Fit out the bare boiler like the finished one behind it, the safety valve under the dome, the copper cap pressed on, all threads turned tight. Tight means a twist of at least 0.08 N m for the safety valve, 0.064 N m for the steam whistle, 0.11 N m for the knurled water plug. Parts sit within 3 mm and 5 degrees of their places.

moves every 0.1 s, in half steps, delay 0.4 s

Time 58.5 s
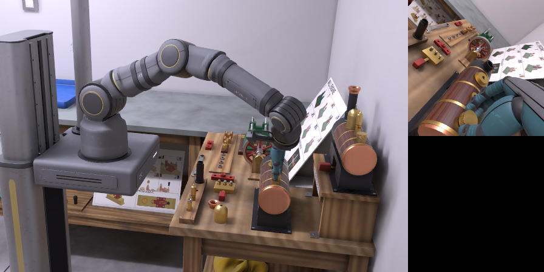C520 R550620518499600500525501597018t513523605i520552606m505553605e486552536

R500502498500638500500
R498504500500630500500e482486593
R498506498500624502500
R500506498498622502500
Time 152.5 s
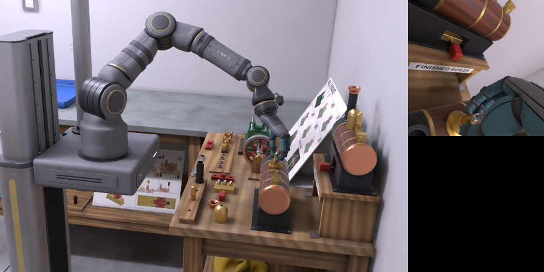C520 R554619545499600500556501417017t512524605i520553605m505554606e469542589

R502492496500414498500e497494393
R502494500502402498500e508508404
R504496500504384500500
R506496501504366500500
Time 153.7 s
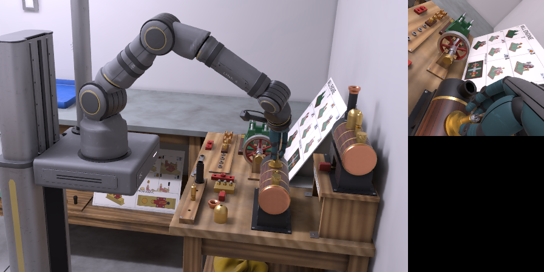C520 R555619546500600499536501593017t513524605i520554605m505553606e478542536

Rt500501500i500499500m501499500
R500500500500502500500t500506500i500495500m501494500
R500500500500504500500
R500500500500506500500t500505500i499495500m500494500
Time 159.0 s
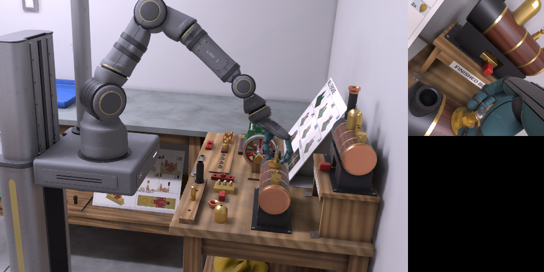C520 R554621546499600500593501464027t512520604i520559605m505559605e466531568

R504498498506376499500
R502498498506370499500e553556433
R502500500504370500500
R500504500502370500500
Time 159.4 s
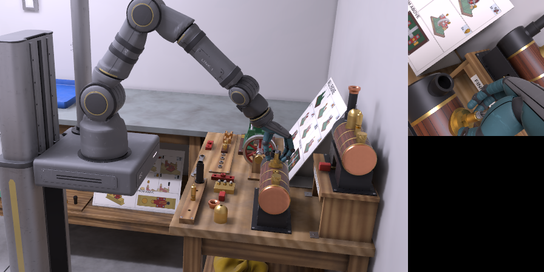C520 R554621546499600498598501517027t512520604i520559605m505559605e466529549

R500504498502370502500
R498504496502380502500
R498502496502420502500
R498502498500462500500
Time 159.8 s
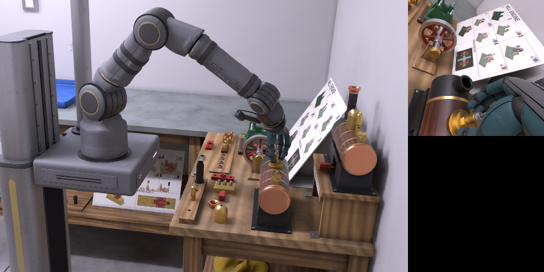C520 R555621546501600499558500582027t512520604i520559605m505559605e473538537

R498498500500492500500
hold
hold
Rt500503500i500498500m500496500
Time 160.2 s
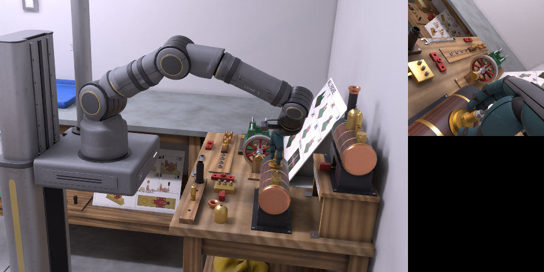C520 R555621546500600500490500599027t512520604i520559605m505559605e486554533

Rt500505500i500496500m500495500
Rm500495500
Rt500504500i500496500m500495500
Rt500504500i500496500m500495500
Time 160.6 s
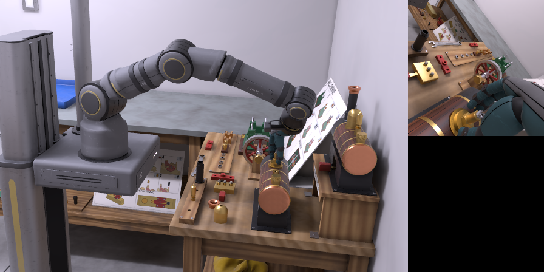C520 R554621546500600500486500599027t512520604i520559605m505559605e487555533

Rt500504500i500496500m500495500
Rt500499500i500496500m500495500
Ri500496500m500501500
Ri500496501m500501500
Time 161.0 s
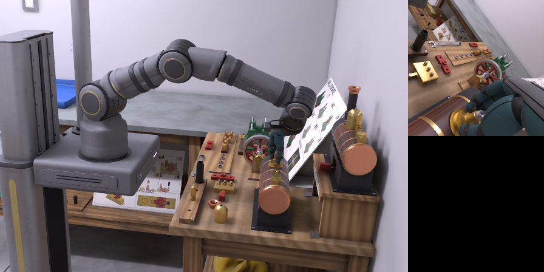C520 R554621546500600500486500599017t512524604i520555605m505553605e487555533

Ri500495500
Rt501507499i499497499m500496499
Rt502519494i498493496m499490496
Rt503528489i497488494m499487493
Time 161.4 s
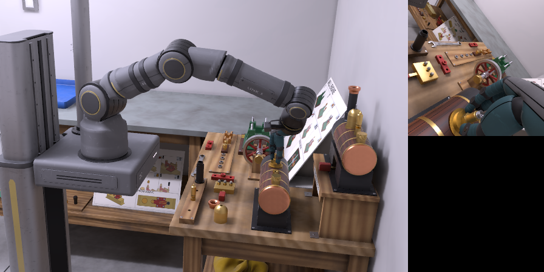C520 R554621546500600500486500599013t512524605i520550605m505549606e487555533

Rt503524490m499489494
R500500500500510500500t503518493i498491496m499492496
R500500500500552500500
R500500500500598500500m500492496
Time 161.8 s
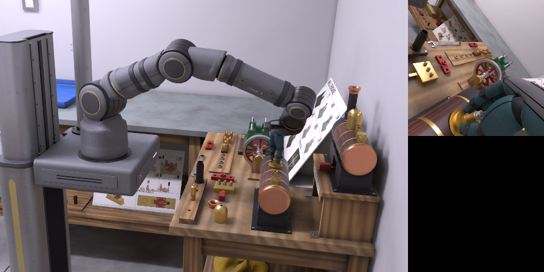C520 R554621546500600500486500599009t512526604i520548605m505547605e487555533

R500500500500632500500
R500500500500640500500
R500500500500642500500t508519493m499490495
R500500498500638500500
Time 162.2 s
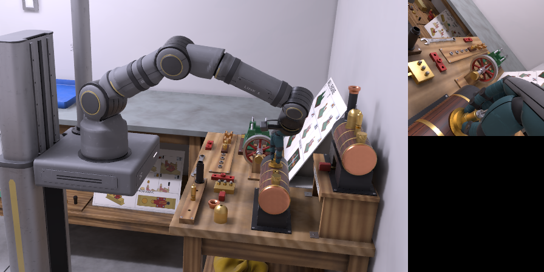C520 R555621546500600500503500600007t511528604i520548605m504547605e485553533

R500500498500624500500t512522492i498492497m499488494
R500500498500608500500t513524489i497491496m500487493
R502502496500596502500t513525489i497491496m501486492
R503502494500590502500t515524489m501485492
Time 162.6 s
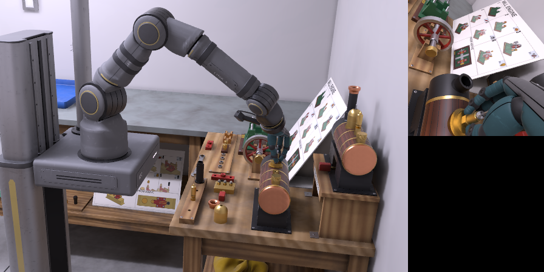C520 R555622546500600500577500564006t505528603i520546604m505548605e472536537

R503502492500586502500e504504613
R501502492498584500500m503486494e507518621
R501502494498584502500t519522490i497491495m500483491e510534630
R498502498498586502500
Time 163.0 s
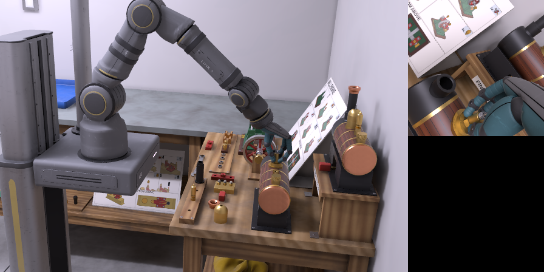C520 R554622546499600500600501503002t503531602i520543603m501548604e466529550

R500500498498586502500t512520491i497490496m500488494
R500498498498588500500
R500500502498586500500t512519491i497487495m501490495
R502502504498586502500i497487495
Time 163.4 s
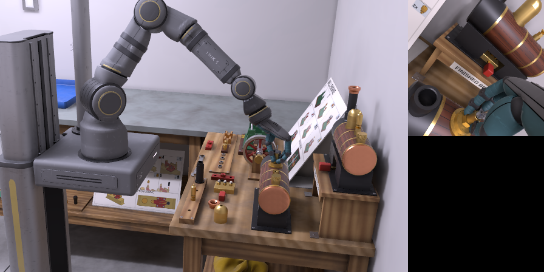C520 R555622545500600501589501454000t503534601i520546604m504546604e466531570

R500502504500586502500t510516493i497487495m501489494
R502502504500586502500i497486494m500488494
R500502504500586502500
R502502504500584504500
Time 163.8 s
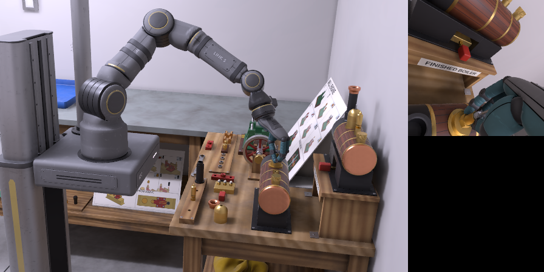C520 R554621545501600500553500415000t505540599i520545604m503544604e469543589

R504504504500582504500i495489495
R504504504502558504500
R504504504502530502500
Rt512514494i495487494m497485492
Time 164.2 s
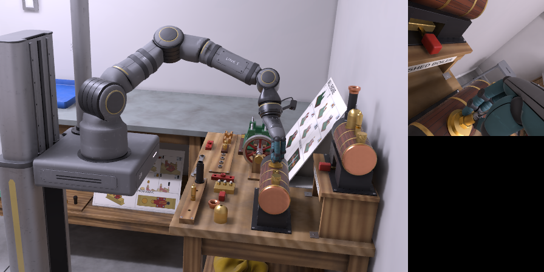C520 R554621545501600500503500400000t504542599i522544604m506545605e476555595

hold
R506504505502500504500i498486494
R503504506m499485491
Rm499485491
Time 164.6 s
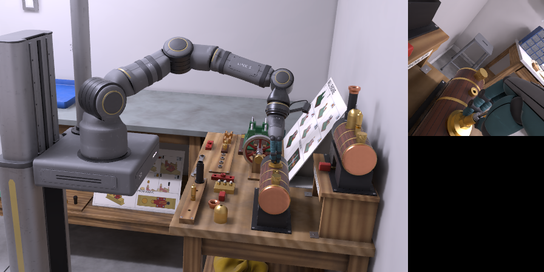C520 R554621545501600499471500404000t503543598i520544605m507545605e483562592

Ri502485493
Rt513507497i503490495m499491494
Rt509492503i503501499m500504498
Rt508479505i503513500m500514499
Rt508476506i501515500m501513500
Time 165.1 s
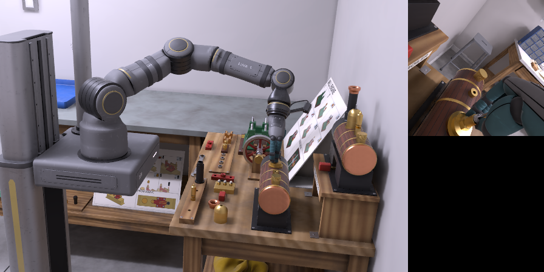C520 R554621544501600499471499404000t501543598i515545605m505544606e484562591

Rt510477505i501514500
Rt512482502i501506500
Rt504496501i500501500m500502500
Rt500502500
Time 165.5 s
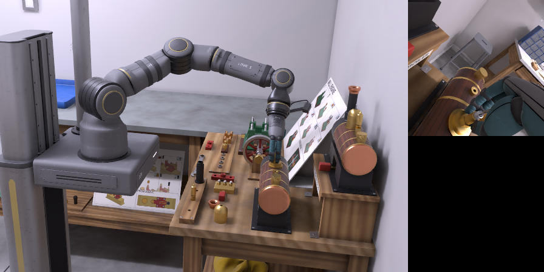C520 R554621545501600499471499404007t504533601i519552605m505553605e484562591

Rt498505500
hold
Rt499502500
hold
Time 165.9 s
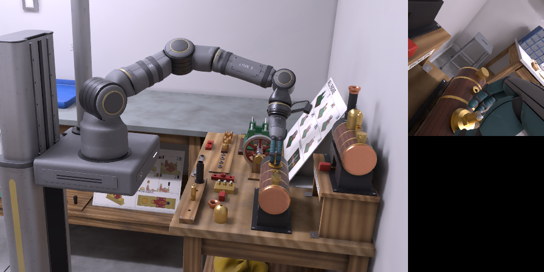C520 R554621546500600500471500404033t515515605i520561605m505559605e484563591

hold
R500478498
R500456498
R500436498
R496436498500494500500
R488446497500468500500
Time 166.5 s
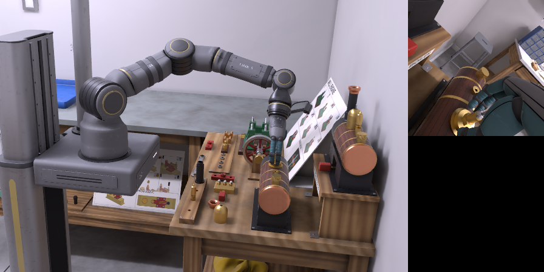C520 R554622545500600500471500404028t513519605i520560605m505560605e484563591

R476464497500436500500e428436533
R464486496500410500500e402420534
R458504496500396500500e396412513
R456516493500392500500
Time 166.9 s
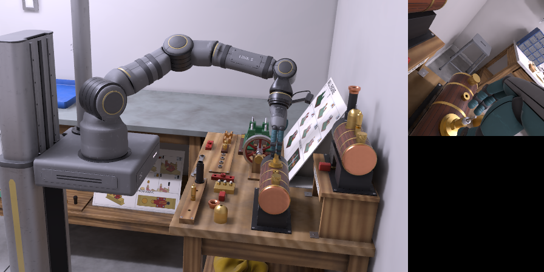C520 R554613545500600500472500404028t513519605i520560605m505560605e483559590

R456522493500390500500
R454524495500390500500
R454524495500392500500
R456524495500404500500
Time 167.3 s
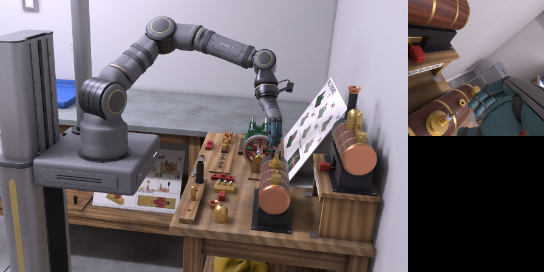C520 R549609545500600500518500402028t513519605i520560605m505560605e469546595

R460522496500416500500
R464520498502426500500
R468512497502438500500
R472508495500448500500
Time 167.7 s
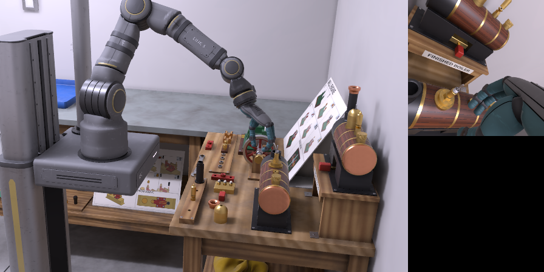C520 R541613545500600500576500435028t513519605i520560605m505560605e453529581

R474508495500454500500
R476510497500454500500
R476512497500452500500
R464518496500436500500
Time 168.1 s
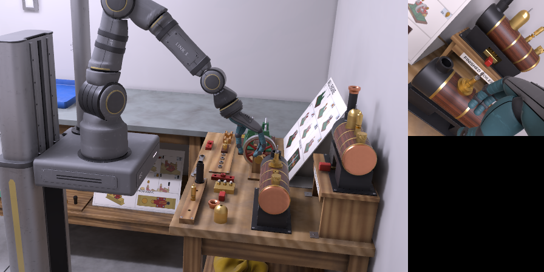C520 R534617544500600500597500478028t513519605i520560605m505560605e447522559

R448526494500416500500
R430534493500398500500
R416540493500392498500
R400548491500394500500
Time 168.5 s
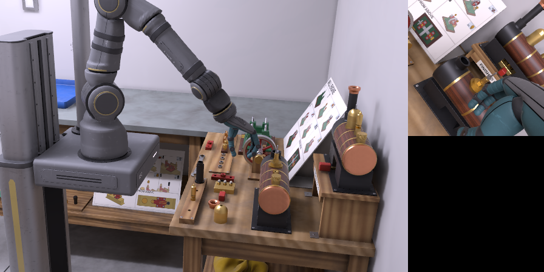C520 R530618544500600500600500506028t513519605i520560605m505560605e445522555

R392554491502402500500
R402548492500424502500
R422538494500446502500
R452524497500470502500
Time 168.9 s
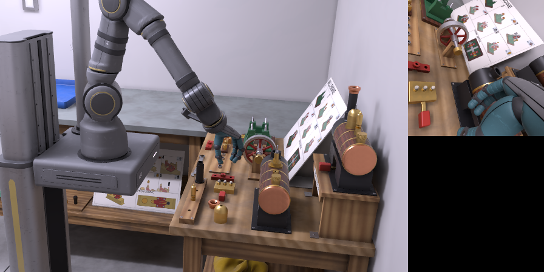C520 R518624543500600499582500558028t513519605i520560605m505560605e449523553

R476512497
hold
hold
hold
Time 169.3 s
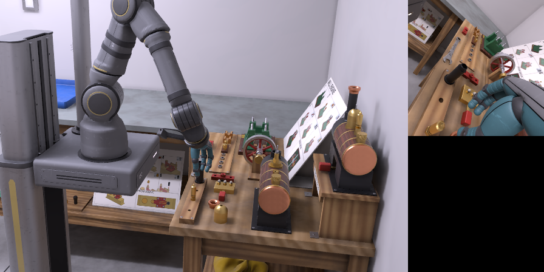C520 R502632542501600500544499590028t513519605i520560605m505560605e456525552

R500520498
R500538498
R500554498
R502552498
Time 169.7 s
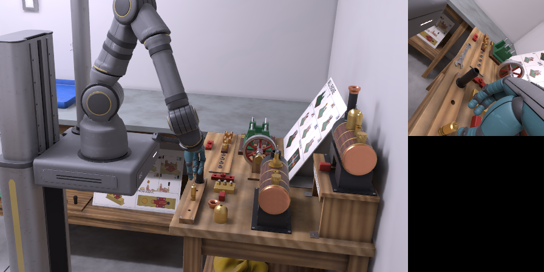C520 R498633542500600500539499592028t513519605i520560605m505560605e457526551

R500546500
R500536500
R500522500
hold
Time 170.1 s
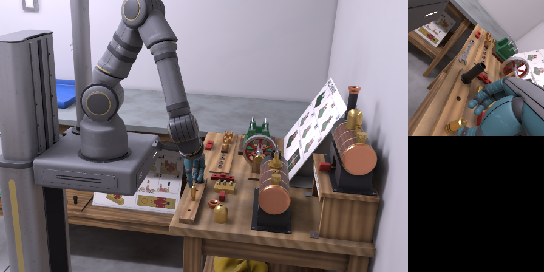C520 R498640542500600500539500592028t513519605i520560605m505560605e463528551

hold
hold
Rt500503500i500499500m500497500
Rt500505500i500496500m500495500
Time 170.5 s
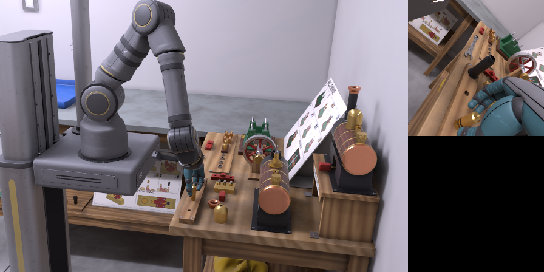C520 R498646542500600500539500592028t513519605i520560605m505560605e469532549

Rt500505500m500495500
Rt500505500i500496500m500495500
Rt500504500i500496500m500495500
Rt500504500m500495500
Rt500505500i500496500m500495500
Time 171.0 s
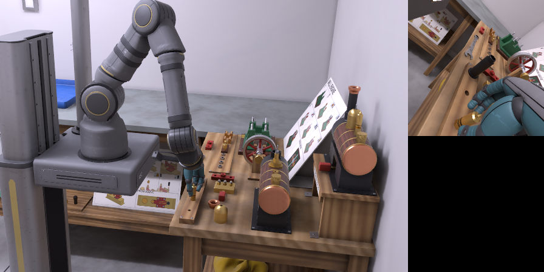C520 R498646542500600500539500592022t513522605i520558605m505556605e470532549

Rt500505500i500496500m500495500
Rt499500500m500499500
Ri500496500
Rt500500499i500496500
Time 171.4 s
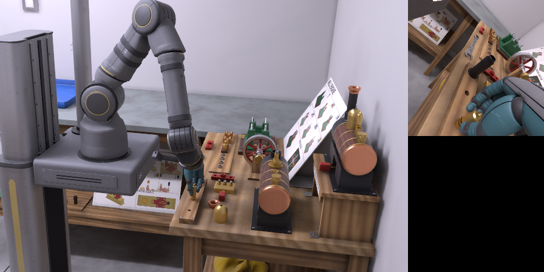C520 R498646542500600500539500592012t513527605i520553605m505551605e470532549

Ri500496500
Rt500504499i500501500m500498499
Rt501509498i500499499m500496498
Rt501510498i499498499
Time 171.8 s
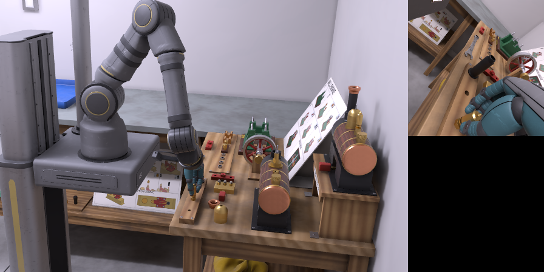C520 R498646542500600500539500592010t513527605i520549605m505549606e470532549

Rt500507498
Rt500505499m500497499
hold
hold
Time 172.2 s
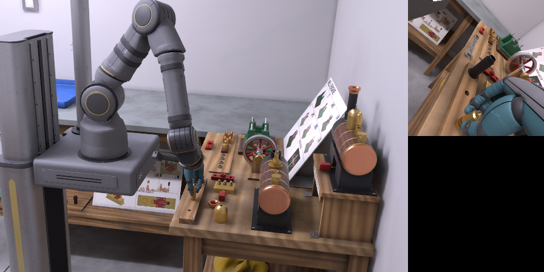C520 R498646542500600500539500592008t513529604i520549605m505549605e470532549

R502480498
R510460497e472482513
R537442492500496500500
R568436485500490498500
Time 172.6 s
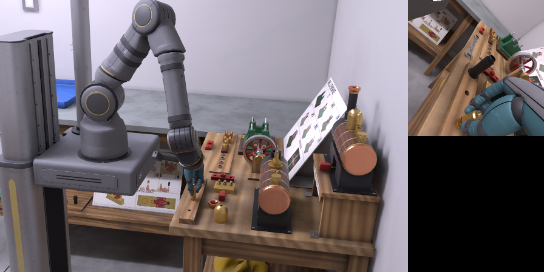C520 R498646542500600500539500592008t513528605i520549605m506549605e470532549

R601430479500486498500t500506498
R619424475500482496500t500507498
R630420472500482496500i500497499m500496499
R630420472500482496500t500507498m500496498
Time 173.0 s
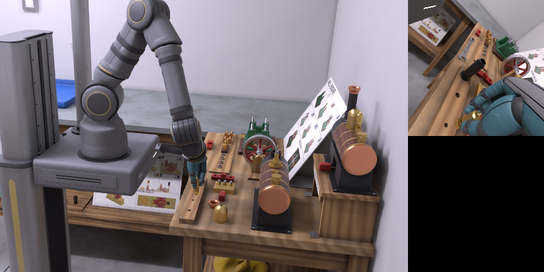C520 R502639541500600500538500593008t513528605i520549605m506549605e466530551

R632420472500482496500e559544492
R630422474501482494500m499496498e564554485
R619428475501484494500e563560479
R603442477503486494500
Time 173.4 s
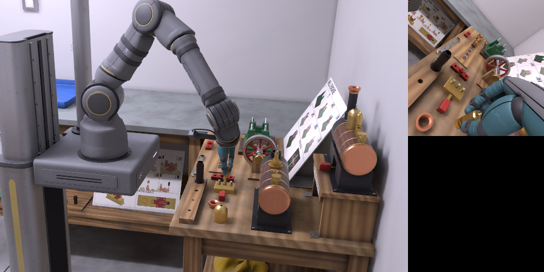C520 R523626537502600500527499596008t513529605i520549605m506549606e469531552

R570474483
R541506490500494496500
R517518496500498498500
hold
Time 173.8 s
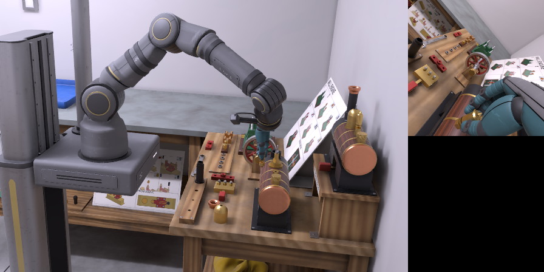C520 R545612532504600501517498599008t513529605i520549605m505549605e480540549

hold
hold
hold
hold
